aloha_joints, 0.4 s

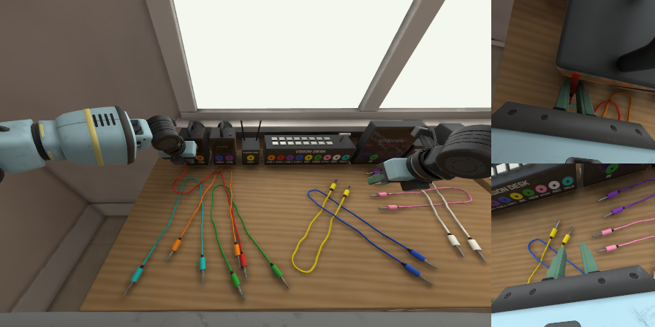R joints 119 79 -96 121 72 -69 46, 490 -385 126, 42 1 -91, 1 -100 -1, 27. L joints 121 36 -113 89 72 -57 62, 641 220 57, 42 0 -91, 1 -100 0, 13. Torso joints 415. Base. Head 0 46. Camera 190 0 504, 70 0 -72, 0 -100 0
[2.120, 0.630, -1.968, 1.549, 1.256, -0.991, 1.082, 0.12, 2.073, 1.374, -1.672, 2.116, 1.254, -1.202, 0.795, 0.25, 0.415, 0.000, 0.000, 0.000, 0.000, 0.798]

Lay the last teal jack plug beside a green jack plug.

[2.119, 0.632, -1.969, 1.555, 1.246, -0.986, 1.089, 0.24, 2.073, 1.374, -1.672, 2.116, 1.254, -1.202, 0.795, 0.25, 0.415, 0.000, 0.000, 0.000, 0.000, 0.797]
